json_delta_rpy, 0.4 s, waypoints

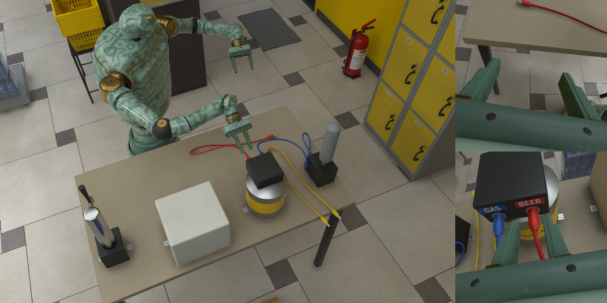R 684 -247 252, 61 -55 -57, -68 -74 -1, 30. L 471 319 171, 48 -66 -57, -81 -58 0, 78. Base. Camera 1023 -1228 1564, -24 56 -79, 93 36 -3

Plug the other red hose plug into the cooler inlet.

{"right": {"position": {"x": -15.4, "y": -4.2, "z": 38.3}, "rotation": {"roll": -0.1, "pitch": -0.4, "yaw": 27.6}}, "left": {"position": {"x": 0.0, "y": -0.4, "z": 0.1}}, "base": {"forward": 0.1, "left": -0.1, "turn_left": 0.0}}
